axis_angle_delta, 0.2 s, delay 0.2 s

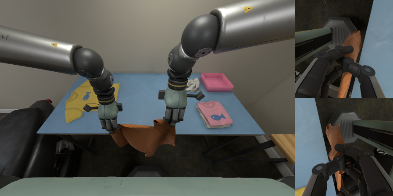R 328 -94 244, -31 1 -95, -95 0 31, 0, tips 0 5 139, 23 -8 140, 0 17 150, -23 -9 140. L 329 156 170, -30 0 -95, 95 0 -30, 0, tips 0 -5 140, 23 9 140, 0 -17 150, -23 8 141. Base. Head 0 49. Camera 132 0 603, 66 0 -75, 0 -100 0

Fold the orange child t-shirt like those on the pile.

right position: 1.4 -0.1 -3.3; rotation: -0.02 -0.96 -0.27 2.0; thumb: 0.0 1.3 -1.0; index: 0.0 0.0 0.0; middle: 0.0 -2.7 -1.1; ring: 0.0 0.0 0.0
left position: 1.4 0.0 -3.4; rotation: -0.02 -1.00 0.00 1.7; thumb: 0.0 -1.4 -1.0; index: 0.0 0.0 0.0; middle: 0.0 2.8 -1.1; ring: 0.0 0.1 -0.1
base: 0.0 0.0 0.0
head: 0.2 0.1
